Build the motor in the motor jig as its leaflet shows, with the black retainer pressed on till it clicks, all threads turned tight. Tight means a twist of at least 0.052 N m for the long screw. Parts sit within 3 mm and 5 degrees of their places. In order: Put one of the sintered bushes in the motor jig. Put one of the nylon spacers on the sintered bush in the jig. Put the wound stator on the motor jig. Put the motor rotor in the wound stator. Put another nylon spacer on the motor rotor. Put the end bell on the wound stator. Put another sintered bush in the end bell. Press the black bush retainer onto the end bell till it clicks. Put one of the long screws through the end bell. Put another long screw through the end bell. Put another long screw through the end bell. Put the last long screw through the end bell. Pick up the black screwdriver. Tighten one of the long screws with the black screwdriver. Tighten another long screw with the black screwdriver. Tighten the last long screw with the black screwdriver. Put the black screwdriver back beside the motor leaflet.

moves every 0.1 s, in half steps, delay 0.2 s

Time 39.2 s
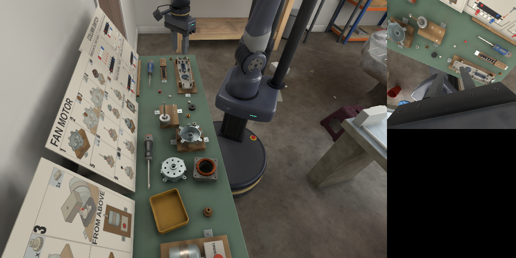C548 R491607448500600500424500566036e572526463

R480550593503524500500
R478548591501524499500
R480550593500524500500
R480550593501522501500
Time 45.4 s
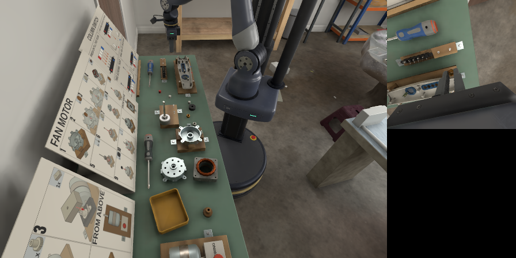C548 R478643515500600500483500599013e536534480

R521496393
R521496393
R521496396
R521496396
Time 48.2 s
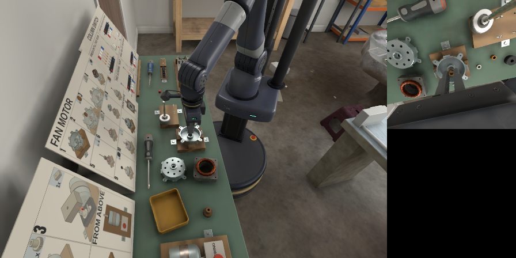C548 R504647379500600500483500599003e544534432

R500502500
hold
hold
R501500501500500500528
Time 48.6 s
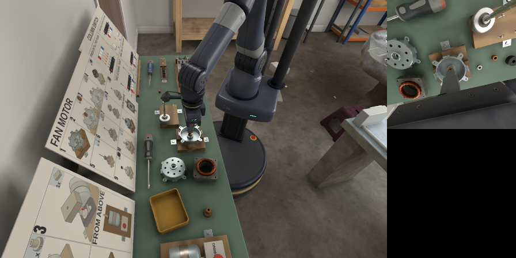C548 R504648379500600500483500599000e544535431

hold
hold
R499498501
hold
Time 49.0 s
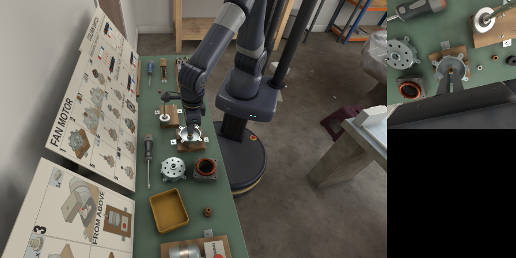C548 R504648379500600500483500599018e544535431

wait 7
R500500503
hold
hold
R500502500500510500491
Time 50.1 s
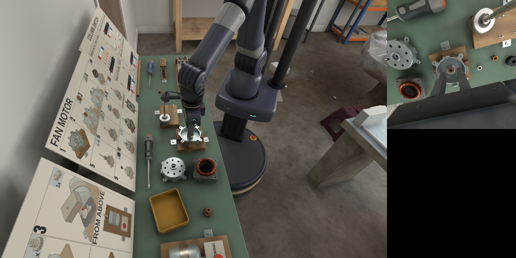C548 R504648380500600500483500599028e544535431

R499504501500522500500
R499504501500528500500
R499504501500530500500
R497504500500528500500
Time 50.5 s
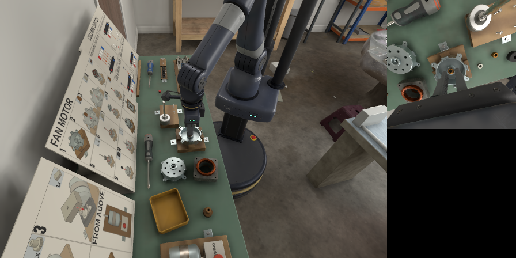C548 R504649380500600500494500600019e544535431

R497504500500524500500
R499502501500514500500
hold
hold
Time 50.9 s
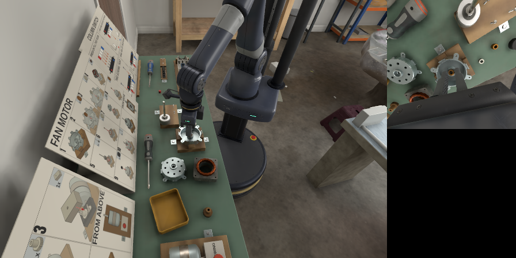C548 R504650380500600500514500599019e543535430

hold
R500502500
R500506500
R500510500
R501510501
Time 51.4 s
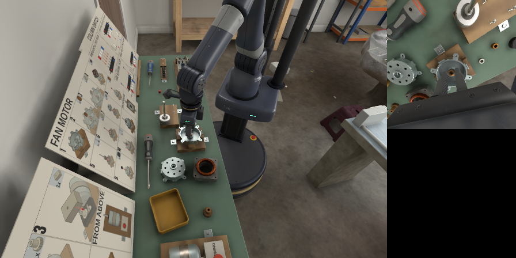C548 R503650380500600500514500599019e543535430

R501510501
R500512503
R499510501
R500500500
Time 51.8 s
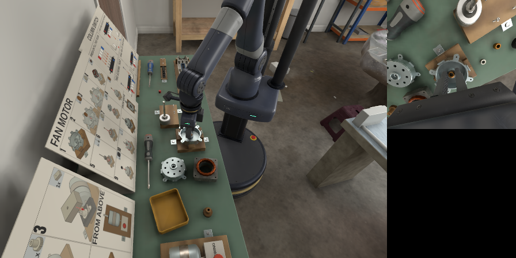C548 R504653380500600500514500599019e542536429

hold
hold
R500500503
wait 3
R499498501500502500497
hold
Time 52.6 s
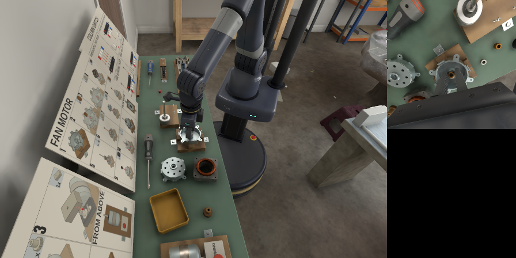C548 R504653379500600500514500599019e542536429

R501500501500500500497
R501500501
R501500501500500500497
hold
